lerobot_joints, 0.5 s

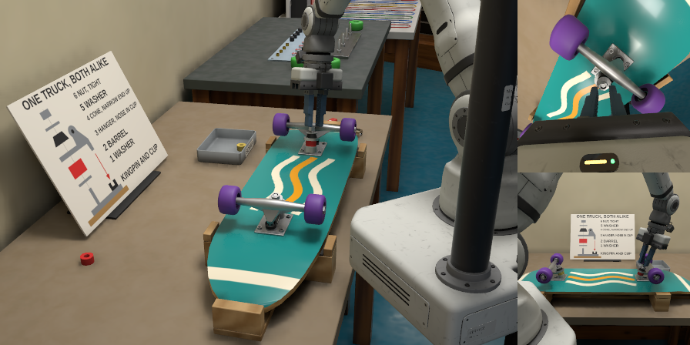R joints -2 35 102 12 54 -9, 556 53 968, -19 16 -97, 2 -98 -17, 18. Torso joints 553. Base. Camera -651 718 1489, 83 -36 -43, -41 -91 -3
{"j1.pos": -1.7, "j2.pos": 34.9, "j3.pos": 102.2, "j4.pos": 12.1, "j5.pos": 54.4, "j6.pos": -8.7, "grip.pos": 16, "t1.pos": 553.1, "forward.pos": 0.0, "left.pos": 0.0, "turn_left.pos": 0.0}

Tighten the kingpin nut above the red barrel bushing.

{"j1.pos": -1.6, "j2.pos": 35.9, "j3.pos": 102.4, "j4.pos": 12.5, "j5.pos": 53.3, "j6.pos": -27.1, "grip.pos": 9, "t1.pos": 553.1, "forward.pos": -0.1, "left.pos": 0.0, "turn_left.pos": 0.0}
